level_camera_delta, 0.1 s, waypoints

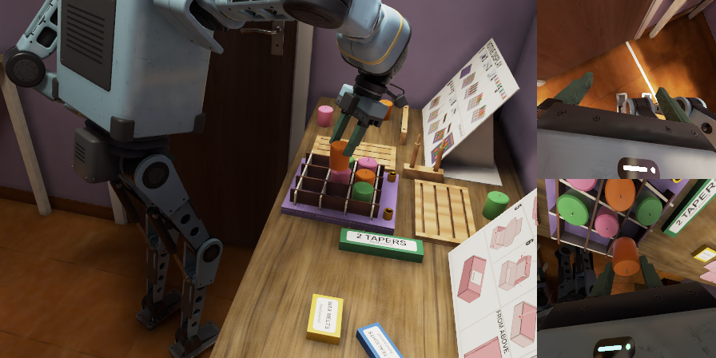R 179 487 880, -33 93 -16, 43 0 -90, 45. L -337 810 1375, 48 84 26, 57 -7 -82, 110. Base. Camera 1447, 2 55 83, 100 -3 0

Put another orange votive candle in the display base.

R497517482500494500490 L501500501500500500500 B500500500
